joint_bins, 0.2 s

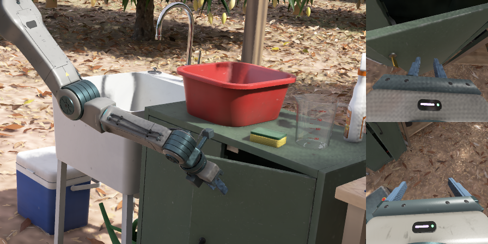R joints -3 31 104 63 -63 131, 539 -305 825, 51 54 -67, 76 -65 5, 110. L joints 44 14 41 -37 -76 -95, 721 563 813, 4 73 -68, 100 -4 2, 34. Torso joints 780. Camera 1770 -623 1444, -69 67 -27, 68 73 8

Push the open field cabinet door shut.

128 128 128 128 128 128 255 127 134 127 131 130 127 79 128
